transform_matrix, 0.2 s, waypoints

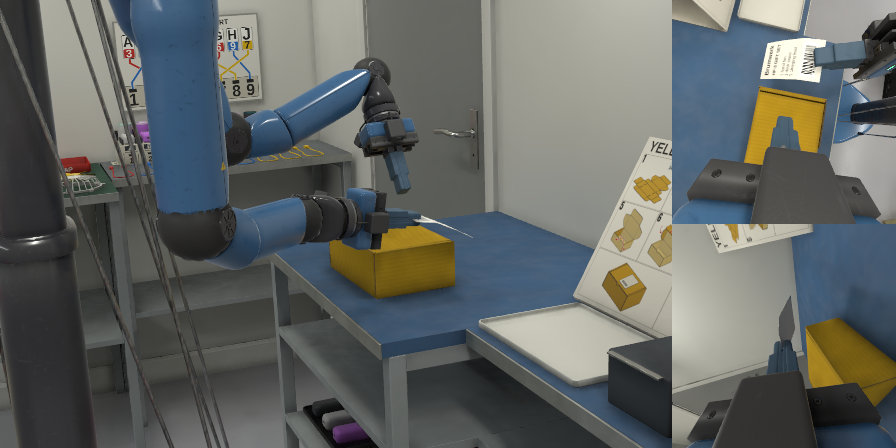R 500 60 152, 96 22 -16, -17 0 -99, 0. L 544 186 182, 2 -52 -86, -100 -1 -2, 0. Base. Camera -165 -1415 534, 33 92 -23, 94 -35 -6
right matrix: 0.220 -0.168 0.961 0.500 -0.975 -0.002 0.223 0.060 -0.036 -0.986 -0.164 0.152; gripper: 0.000
left matrix: 0.002 -1.000 0.021 0.544 -0.855 -0.013 -0.518 0.186 0.518 -0.017 -0.855 0.182; gripper: 0.000
base: 0.000 0.000 0.000

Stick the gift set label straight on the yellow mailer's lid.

right matrix: 0.219 -0.177 0.960 0.498 -0.975 -0.001 0.222 0.073 -0.038 -0.984 -0.173 0.152
left matrix: 0.002 -1.000 0.021 0.543 -0.855 -0.013 -0.519 0.186 0.519 -0.017 -0.855 0.182
